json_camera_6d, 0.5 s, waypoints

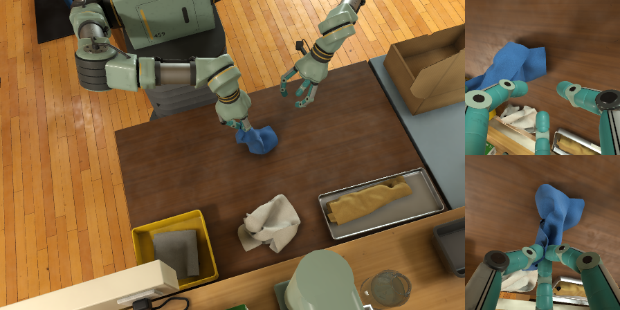R 24 -87 1113, 22 44 87, 97 -19 -14, 2, tips 0 -7 145, 7 7 146, -6 7 146. L 185 -176 1151, -33 61 72, 59 -46 66, 41, tips 0 28 147, 25 -14 147, -25 -14 147. Base. Camera 1953, -7 -41 -91
{"right": {"position": [0.024, -0.087, 1.113], "rotation": [-0.102, -0.877, 0.469, 0.971, -0.190, -0.144], "gripper": 0.002, "thumb": [0.000, -0.007, 0.145], "index": [0.007, 0.007, 0.146], "middle": [-0.006, 0.007, 0.146]}, "left": {"position": [0.185, -0.176, 1.151], "rotation": [-0.736, -0.647, 0.202, 0.589, -0.464, 0.661], "gripper": 0.041, "thumb": [0.000, 0.028, 0.147], "index": [0.025, -0.014, 0.147], "middle": [-0.025, -0.014, 0.147]}, "base": [0.000, 0.000, 0.000]}

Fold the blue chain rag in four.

{"right": {"position": [0.004, -0.090, 1.075], "rotation": [0.138, -0.900, 0.413, 0.957, 0.013, -0.291], "gripper": 0.000, "thumb": [0.000, 0.004, 0.139], "index": [0.002, 0.001, 0.143], "middle": [-0.003, 0.002, 0.143]}, "left": {"position": [0.178, -0.167, 1.145], "rotation": [-0.462, -0.752, 0.469, 0.792, -0.112, 0.600], "gripper": 0.040, "thumb": [0.000, 0.029, 0.147], "index": [0.025, -0.014, 0.147], "middle": [-0.025, -0.014, 0.147]}, "base": [0.000, 0.000, 0.000]}
